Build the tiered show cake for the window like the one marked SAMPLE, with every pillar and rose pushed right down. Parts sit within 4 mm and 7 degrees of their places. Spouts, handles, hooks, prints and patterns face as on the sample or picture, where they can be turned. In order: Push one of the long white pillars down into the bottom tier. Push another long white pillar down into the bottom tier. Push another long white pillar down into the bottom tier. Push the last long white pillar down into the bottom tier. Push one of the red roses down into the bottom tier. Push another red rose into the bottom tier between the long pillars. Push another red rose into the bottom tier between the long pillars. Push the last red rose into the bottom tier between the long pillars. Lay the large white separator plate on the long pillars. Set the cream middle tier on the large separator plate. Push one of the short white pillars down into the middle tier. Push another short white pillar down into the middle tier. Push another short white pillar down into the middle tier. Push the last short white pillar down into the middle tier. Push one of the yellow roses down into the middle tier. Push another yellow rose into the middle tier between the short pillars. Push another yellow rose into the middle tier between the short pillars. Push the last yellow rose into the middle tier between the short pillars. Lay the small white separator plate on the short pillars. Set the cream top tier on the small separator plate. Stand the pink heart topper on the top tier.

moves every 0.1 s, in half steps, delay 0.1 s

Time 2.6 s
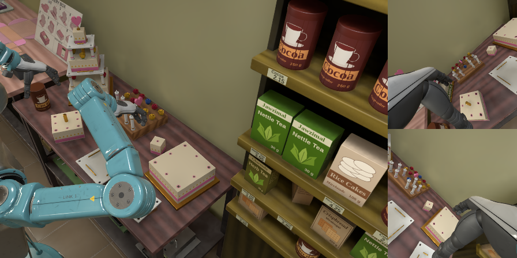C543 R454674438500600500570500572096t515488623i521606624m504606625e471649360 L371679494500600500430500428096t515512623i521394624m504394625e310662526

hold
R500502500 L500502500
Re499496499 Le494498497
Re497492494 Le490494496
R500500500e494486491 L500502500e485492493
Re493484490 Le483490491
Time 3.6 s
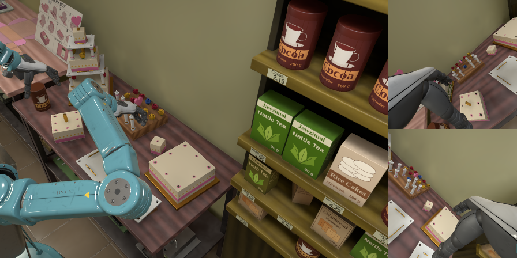C543 R455674438500600500570500572096t515488623i521606624m504606625e469643357 L371679494500600500430500428096t515512623i521394624m504394625e304658522

Re492478489 L501500501e479482487
Re492478489 Le479482487
R499500499e490476490 L500500500e478480486
Re492476491 L499500499e479480487
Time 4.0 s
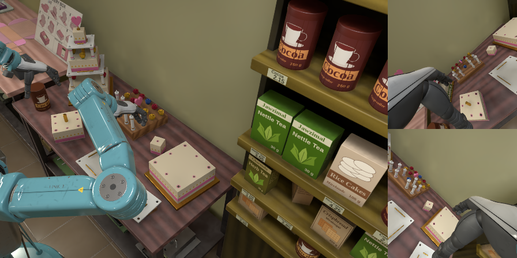C543 R455674438500600500570500572096t515488623i521606624m504606625e468640355 L371679495500600500430500428096t515512623i521394624m504394625e300655520

R500498500e493480493 Le483484489
Re496486493 L500500500
L500498500
hold
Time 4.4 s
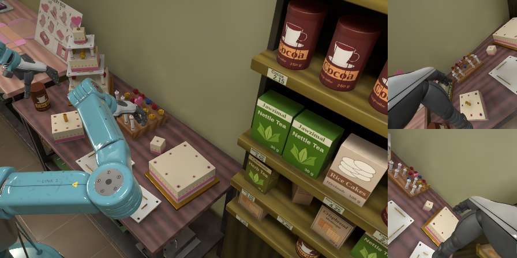C543 R454674438500600500570500572096t515488623i521606624m504606625e466635353 L371679494500600500430500429096t515512623i521394624m504394625e297651518

hold
hold
hold
hold
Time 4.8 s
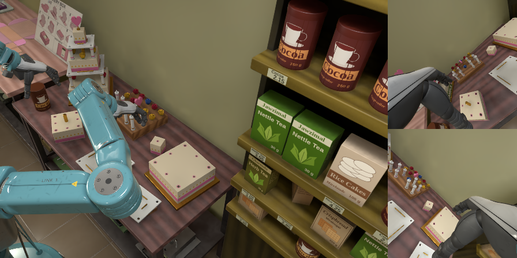C543 R454674438500600500570500572096t515488623i521606624m504606625e466635353 L371679494500600500430500429096t515512623i521394624m504394625e297651518

hold
hold
Li501500500m501500500
Li502500500
Lm502500500
Li502500500
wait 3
R504490487500502500500 L498506510500504500500t500498501i500505501m500502500
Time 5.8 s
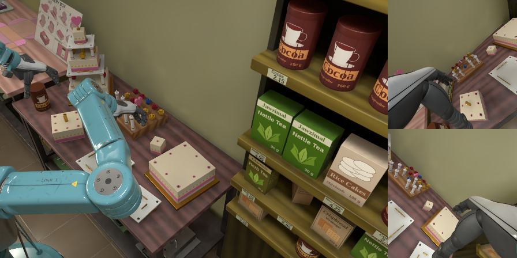C543 R454674438500600500570500572096t515488623i521606624m504606625e466635353 L371679494500600500430500429096t515512623i524395624m506394625e297651518

R510478470500504500500 L496516518500508500500t500493501i500511501m500508500
R519462448500508500500 L493530532500516500500t500488501i500514501m500512500
R528450428500512500500 L491542545500524500500t500487501i500512500m500512500
R531442417500512500500 L489552558500530500500t500489501i500511500m500512500
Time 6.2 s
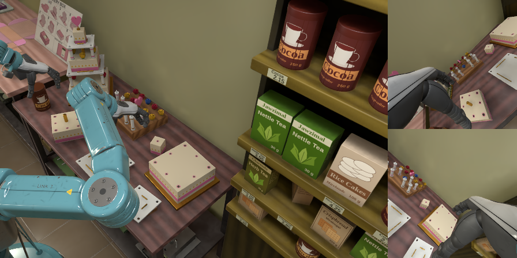C543 R458666428500600500574500568096t515488623i521606624m504606625e465634343 L370685501500600500422500437080t515502625i524409626m506405625e286653516

R532440415500512500500 L488558565500532500500i500511500m500512500
R531440417499512499500e474490433 L485560568501534499500t500497498i500511500m500512500
R531444423497512500500 L487560566501534499500t500494499i500511500m500512500
R522456439499510501500 L487554561501530499500t500491499i500512500m500512500
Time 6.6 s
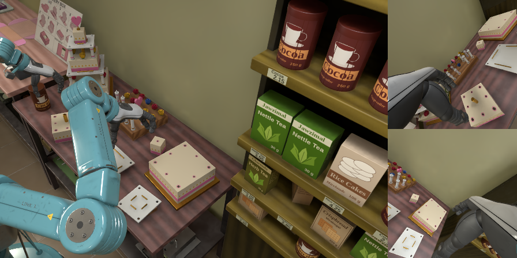C543 R465654411500600500579499561096t515488623i521606624m504606625e460633328 L367697515500600500409500458059t515494625i524422626m506419625e273654511

R515474461499506501500 L491548554500526500500t500490500i500507500m500512500
R509486480500504500500 L494536540500520500500t500489500i500506500m500505500
L495522524501514499500t500489500i500504500m500505500
L497510511t500489500i500503500m500503500
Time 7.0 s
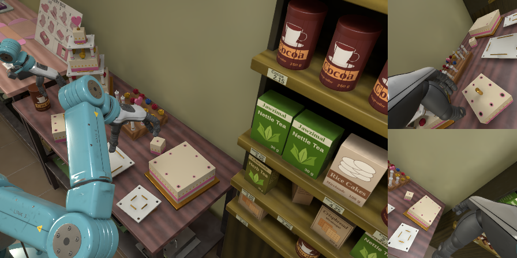C543 R467650405500600500581500559096t515488623i521606624m504606625e458633325 L366705523500600500404500471039t515484625i524430626m506429625e271655509

Lt500494499i500505499m500506499
Lt500499500i500500499m500502500
Lt500499500i500501500
Lt501488498i499504499m500504499
Lt500499500i500499500m500499500
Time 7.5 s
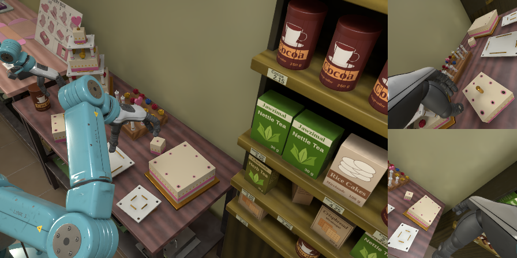C543 R467650405500600500581500558096t515488623i521606624m504606625e458633325 L366706524500600501404501472028t515477624i524433625m506433625e270655509

Lt499500500i500498500 B502497499
B506489495
B513478490
B519467484
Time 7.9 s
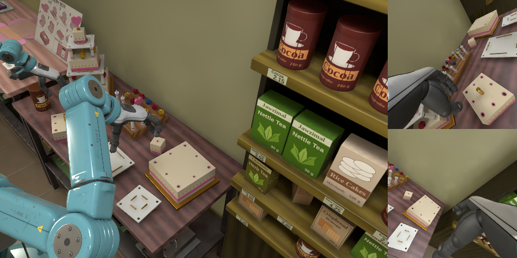C543 R469650404500600500581500558096t515488623i521606624m504606625e460633324 L368706523501600501404501473026t515474624i524433625m506432625e273655509

B524458480
B527451478
B529448476
B530447475
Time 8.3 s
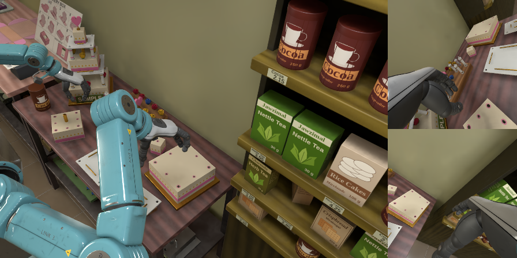C543 R490650390500600500585500553096t515488623i521606624m504606625e476633311 L396706515501600500402501479027t515474624i524432625m506432625e300655507

B529449476
B526454479
B522461482
B517470486
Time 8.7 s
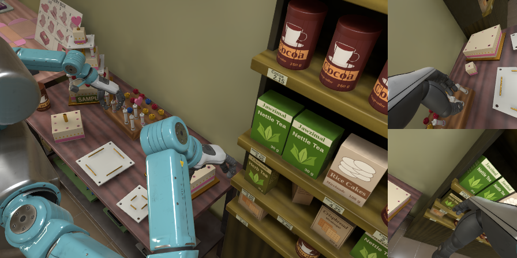C543 R516650371500600500588500547096t515488623i521606624m504606625e495633293 L431706503500600501401500486027t515474624i524432625m506432625e335655502

B511481490
B504492496
hold
hold
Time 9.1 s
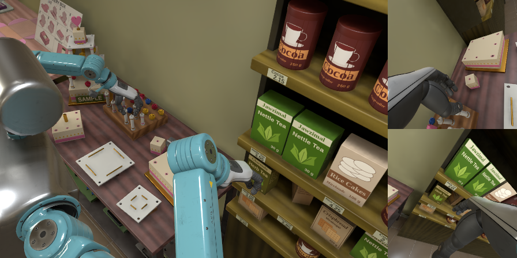C543 R526650363500600500590500544096t515488623i521606624m504606625e503633285 L446705497500600501401500489027t515474624i524432625m506432625e349655499

hold
hold
hold
hold
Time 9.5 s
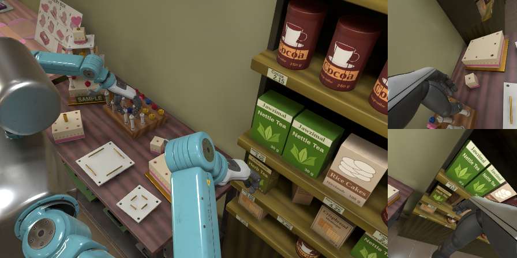C543 R525650363500600500590500544096t515488623i521606624m504606625e503633286 L445705497500600501401500489027t515474624i524432625m506432625e348655499

L500504510500506500500
L499510522500512500500
L499516539500518500500
L497522548500522500500
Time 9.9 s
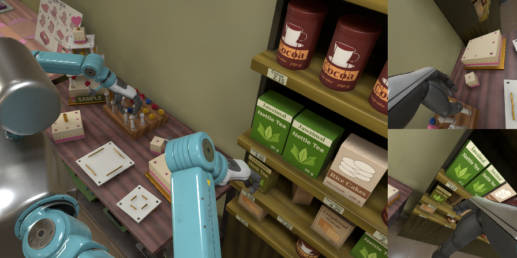C543 R525650363500600500590500544096t515488623i521606624m504606625e503633286 L445707500500600500400500495027t515474624i524432625m506432625e348655499

L499528539500518500500
L499528522500512500500
L500518510
L500506503
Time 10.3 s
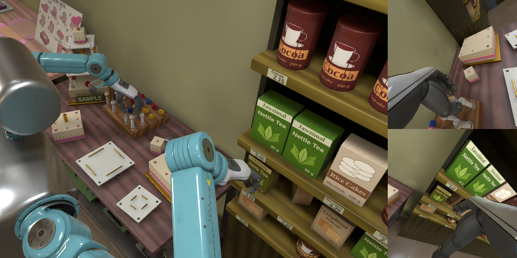C543 R525650363500600500590500544096t515488623i521606624m504606625e503633286 L445712507500600500400500506027t515474624i524432625m506432625e350657499

hold
hold
L500514500
L502530501
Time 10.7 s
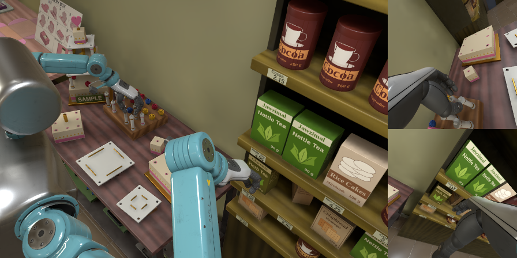C543 R525650363500600500590500544096t515488623i521606624m504606625e503633286 L445713507500600500400500506027t515474624i524432625m506432625e350657499

L502546501499500502500
L502556501
L500562500
L500560500
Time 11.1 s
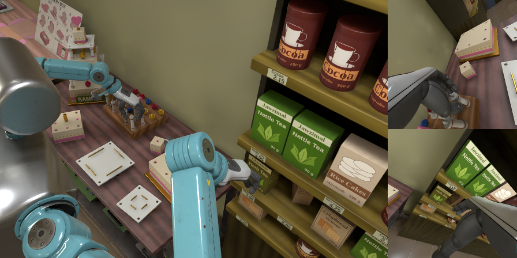C543 R525650363500600500590500544096t515488623i521606624m504606625e503633286 L445723508500600500400500506027t515474624i524432625m506432625e352660499

L500550500
L499538502
L500520500
hold
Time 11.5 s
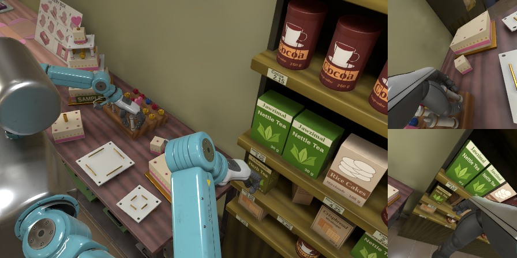C543 R525650363500600500590500544096t515488623i521606624m504606625e503633286 L445733508500600500400500506027t515474624i524432625m506432625e354665498

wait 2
L500500500t500496500i500504500m500505500
hold
Lt500496500
Lt500496500i500504500m500505500
